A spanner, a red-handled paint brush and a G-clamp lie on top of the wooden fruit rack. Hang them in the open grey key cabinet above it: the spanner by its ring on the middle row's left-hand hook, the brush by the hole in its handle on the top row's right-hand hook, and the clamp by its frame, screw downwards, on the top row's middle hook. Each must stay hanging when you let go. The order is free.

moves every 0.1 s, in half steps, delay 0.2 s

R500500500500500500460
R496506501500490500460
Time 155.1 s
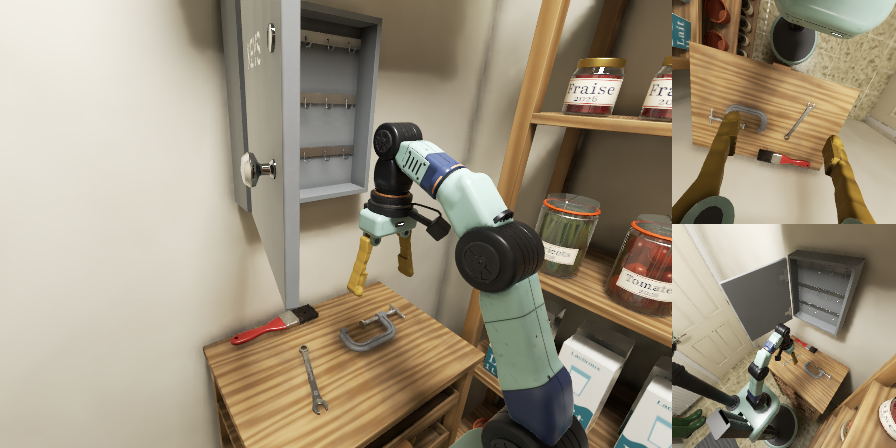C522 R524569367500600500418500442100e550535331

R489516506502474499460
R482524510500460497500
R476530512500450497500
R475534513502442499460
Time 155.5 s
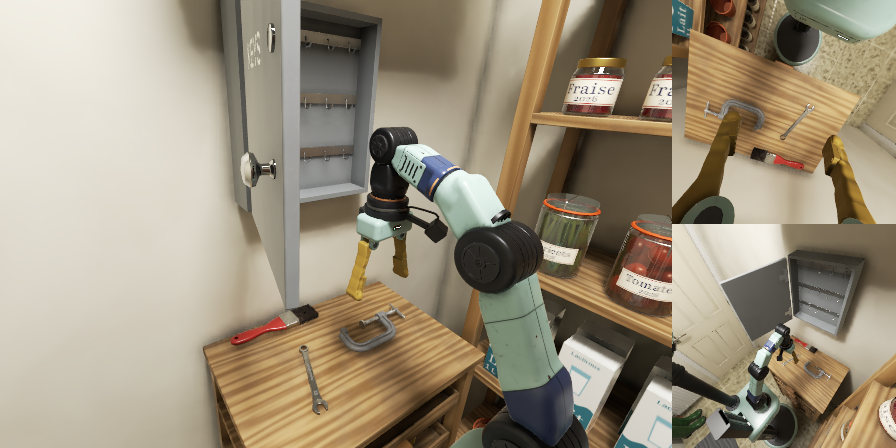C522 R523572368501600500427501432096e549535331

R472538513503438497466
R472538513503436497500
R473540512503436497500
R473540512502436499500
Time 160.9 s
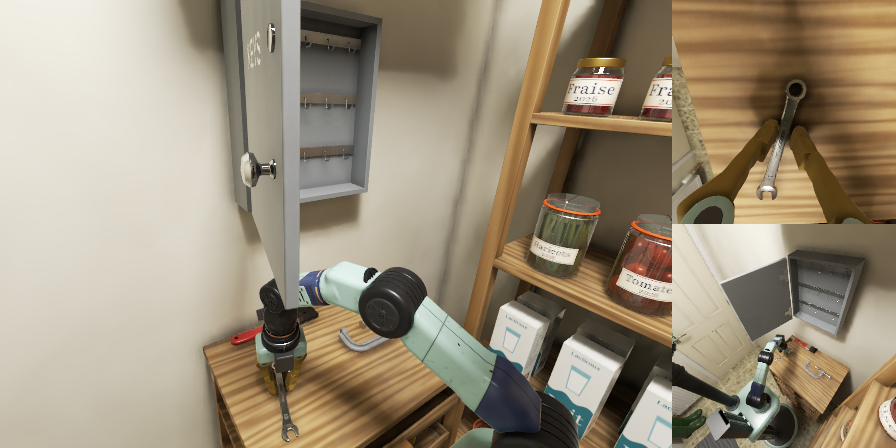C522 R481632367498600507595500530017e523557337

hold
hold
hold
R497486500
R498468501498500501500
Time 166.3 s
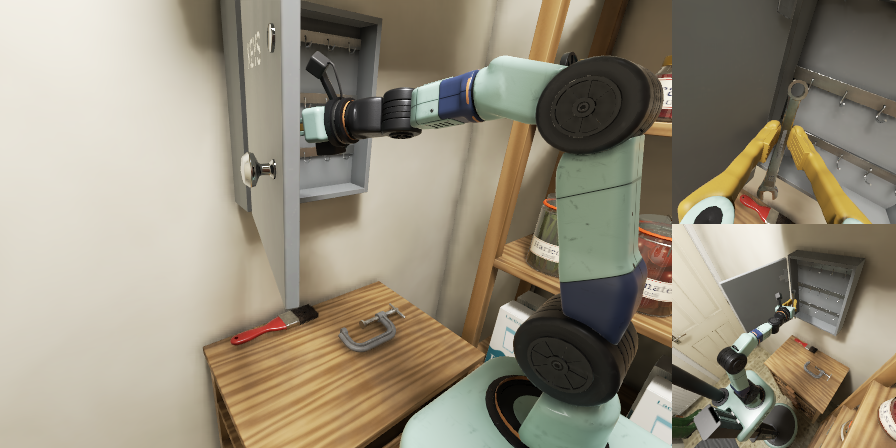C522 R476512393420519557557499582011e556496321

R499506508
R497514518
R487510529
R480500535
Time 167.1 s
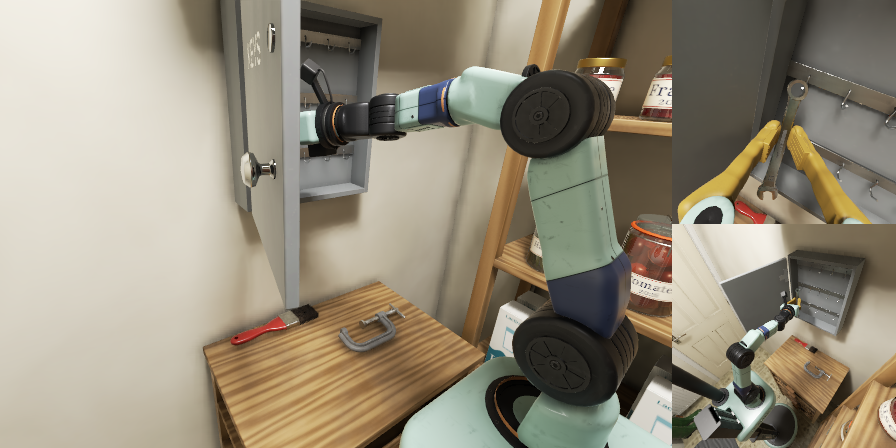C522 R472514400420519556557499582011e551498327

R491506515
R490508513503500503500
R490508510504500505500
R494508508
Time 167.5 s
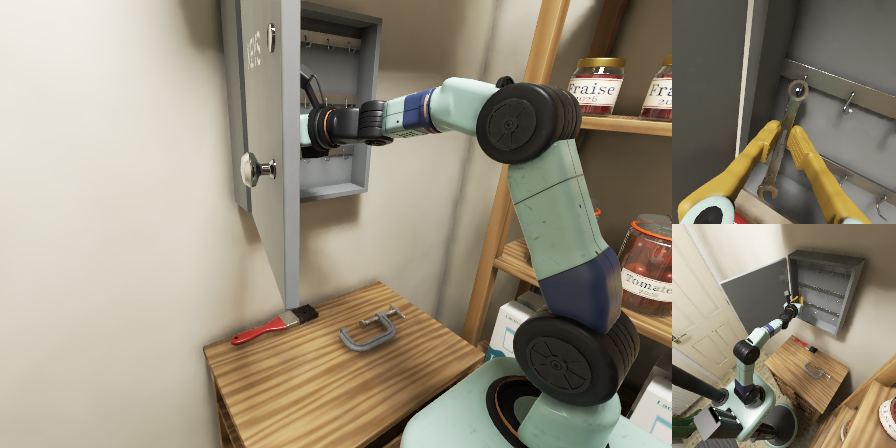C522 R469515405419517557557499582011e548500331

R497508505503502503500
R500506503501502504500
hold
hold
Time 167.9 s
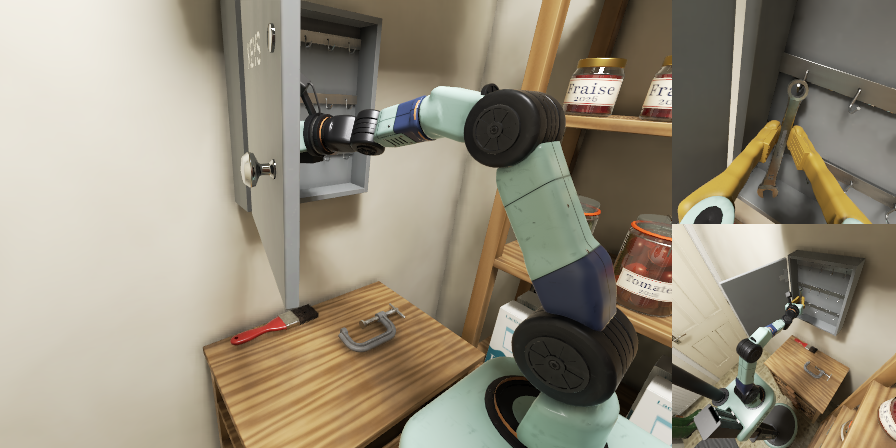C522 R467517407419513557558498582011e546501333

hold
R498500501500500500515
hold
hold
hold
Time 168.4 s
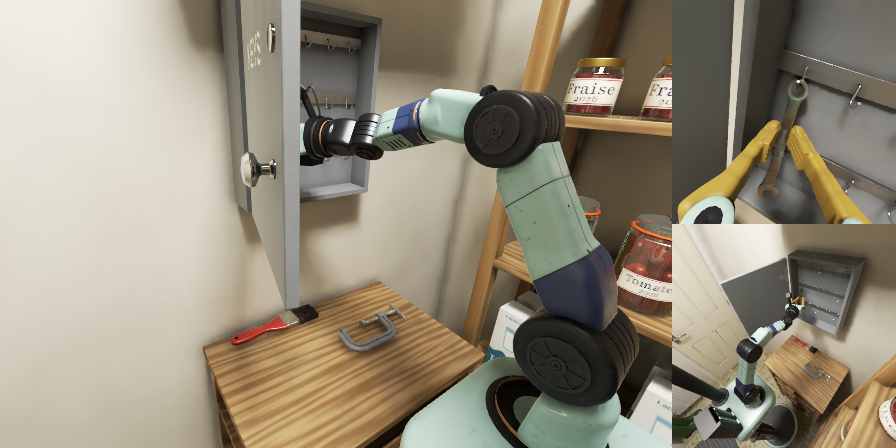C522 R467517407419512558558499582011e546501333

hold
hold
R503500497
R511502491
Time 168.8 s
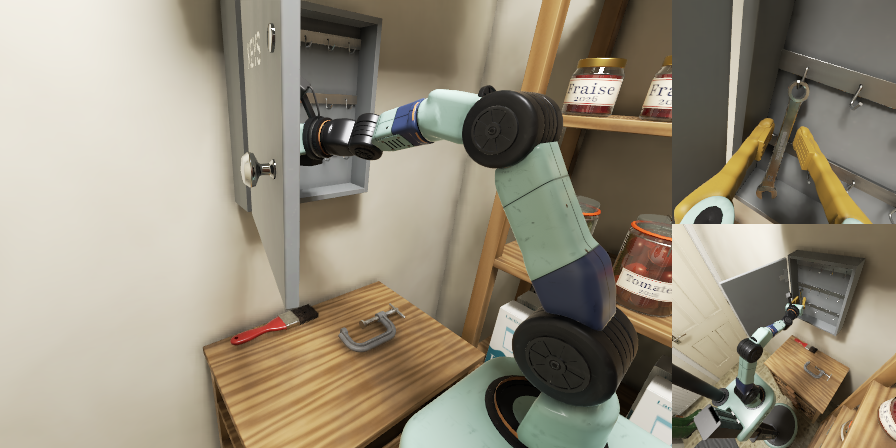C522 R467517407419512558558499582026e546502333

R520504481
R534506469
R544506462
R545506460
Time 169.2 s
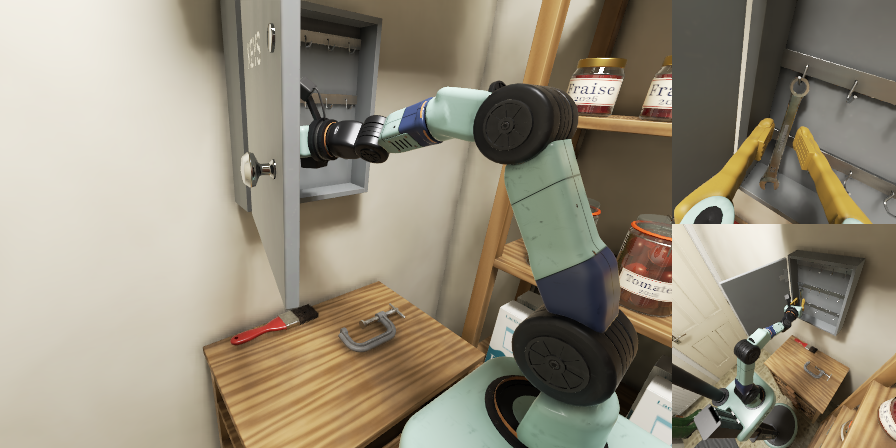C522 R470518404419512558558499581026e548500331

R539508465
R522506479
hold
hold
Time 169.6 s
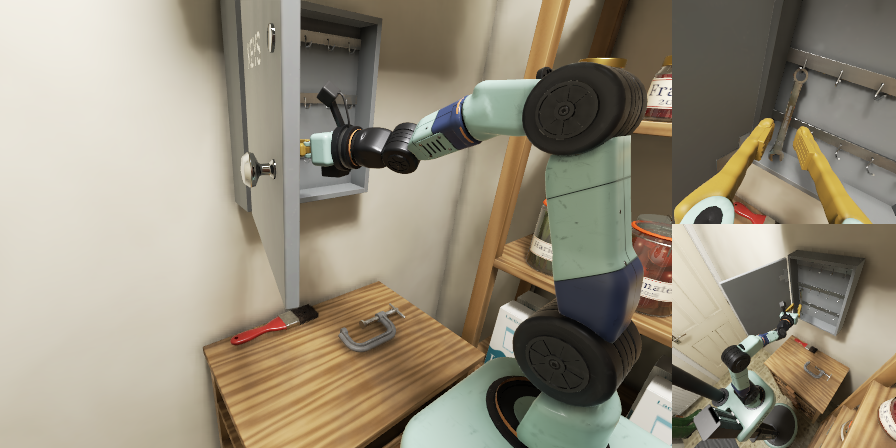C522 R479519396419512558558499581026e555496323

hold
R508526504502494493514
R519552505504488483500
R528572506504484476500
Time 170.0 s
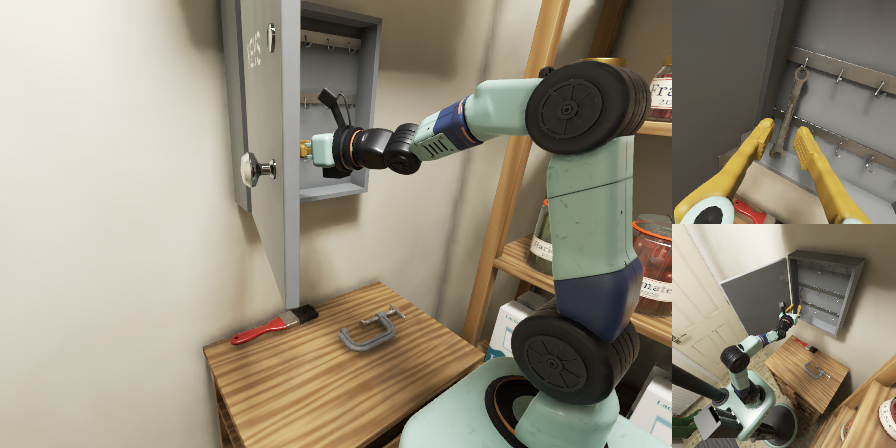C522 R479520396419512557557499582026e555496323

R535584508501480473500
R540594508501478470500
R545598507502476467500
R548598505499474467500
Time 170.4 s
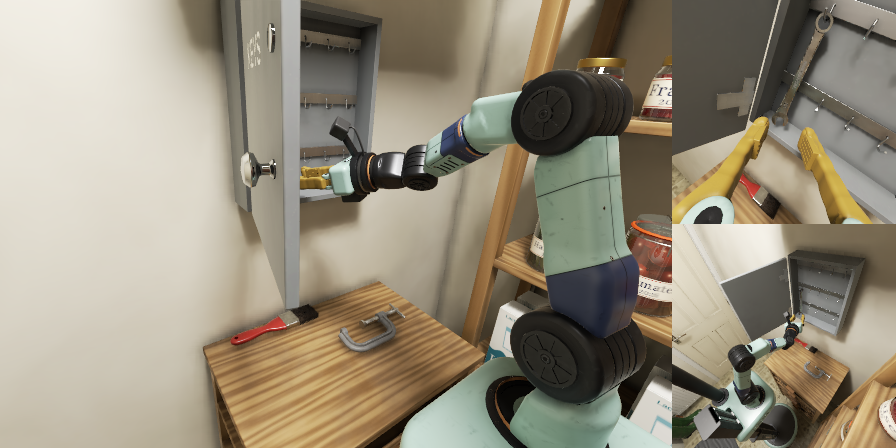C522 R486536397415526547545487589040e555497328

R551596505499474467500
R555596504499474467500
R557596503499474467500
R558594501499472467500
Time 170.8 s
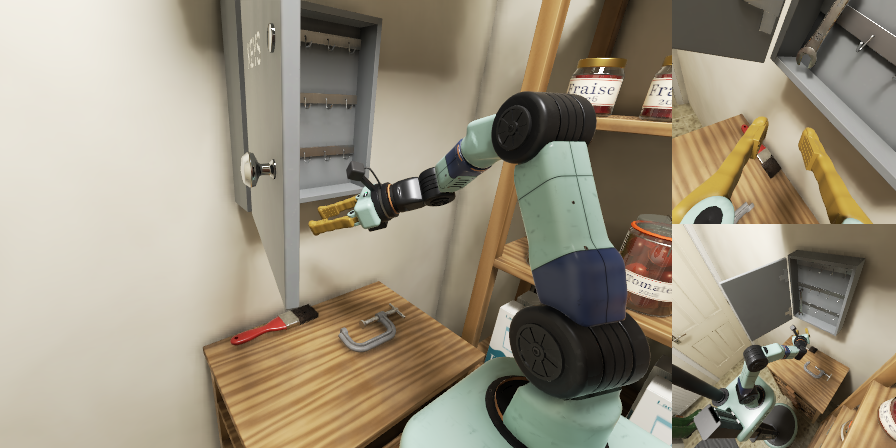C522 R497557398416545530523479595040e556501338

R558592501501472466500
R560592500501474466500
R560592500500474469500
R558592499500472469500
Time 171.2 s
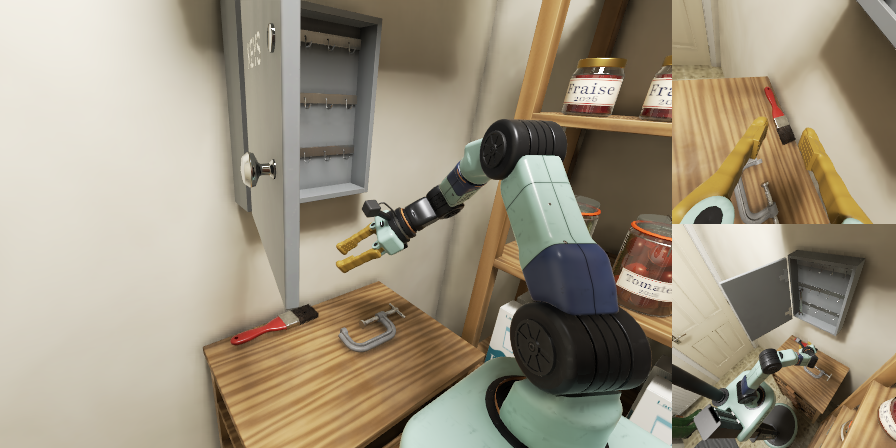C522 R509578399424564513497477597040e558509349

R560592500499472467500
R557592500499472467500
R551590499502472467500
R541584500501472470500
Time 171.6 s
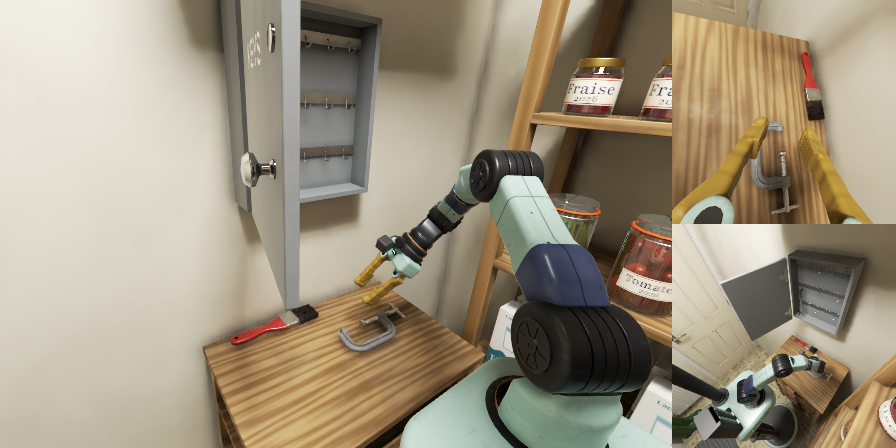C522 R522598398439579497471481594040e560519358

R528574500501476473500
R518562500502480477500
R510548500503484482500
R504526499
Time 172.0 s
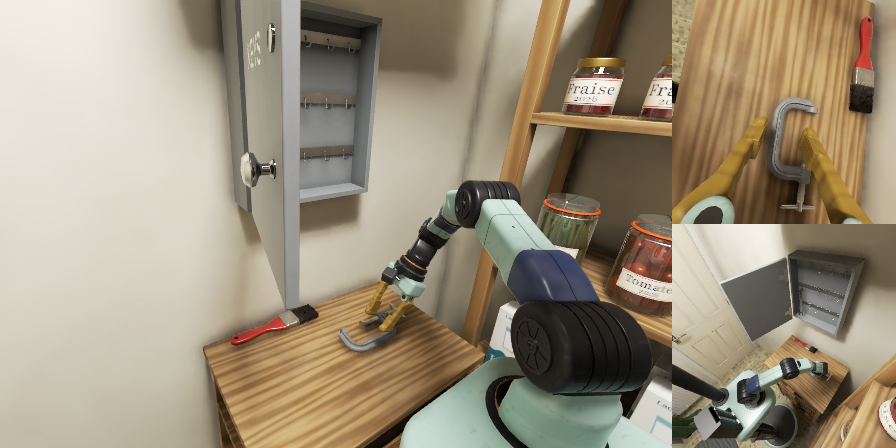C522 R531615398458590487450489586040e559531364

R501508502502498496500
R500500500
hold
R498502501
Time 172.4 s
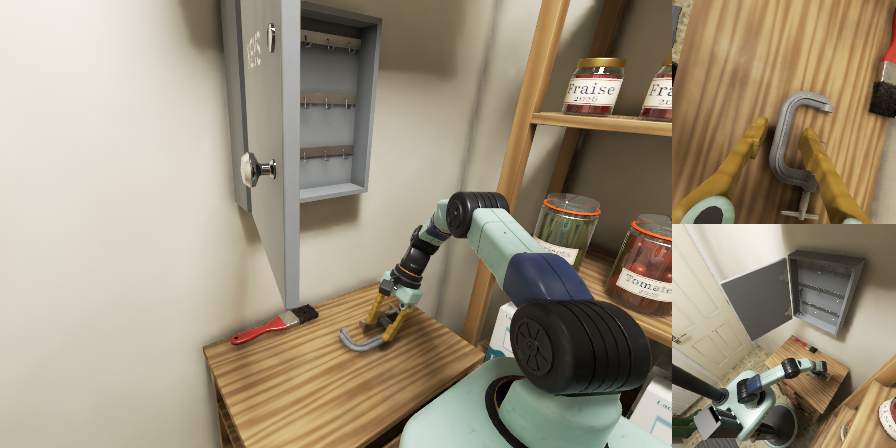C522 R532620398464592486445491583040e557536365

R501522507
R503542513
R503544510
R501536504
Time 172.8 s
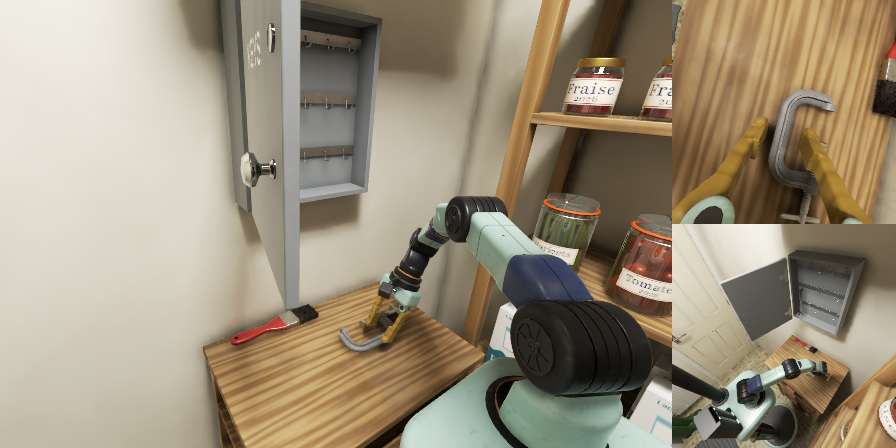C522 R532623399464592486445491583040e557538366

R501522502
R500512500
hold
hold
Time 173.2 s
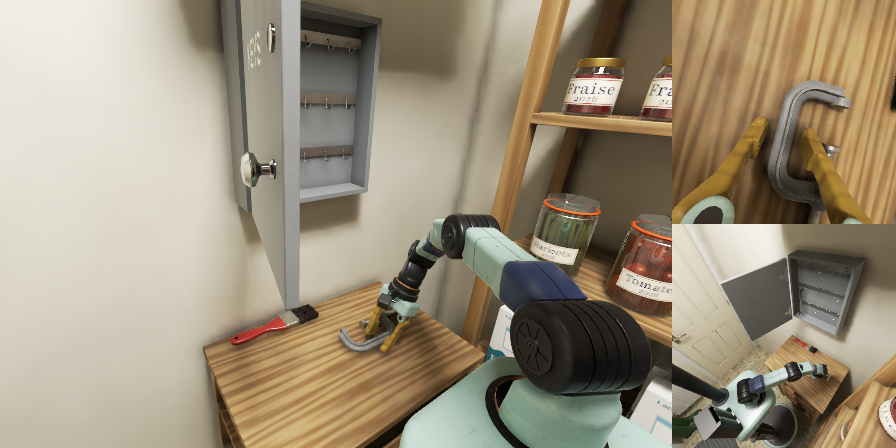C522 R532630400464592486445491583040e557546367

hold
R500504500500500500460
hold
hold
hold
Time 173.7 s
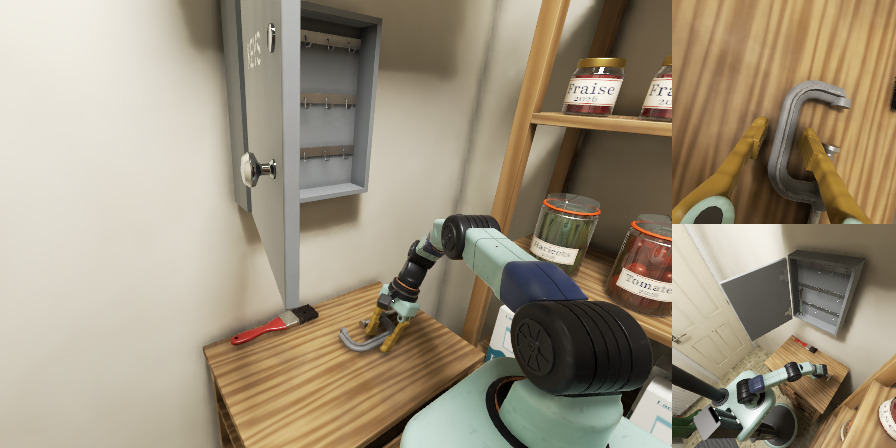C522 R532630400465593486445491583040e557546367

R498504501
hold
hold
hold
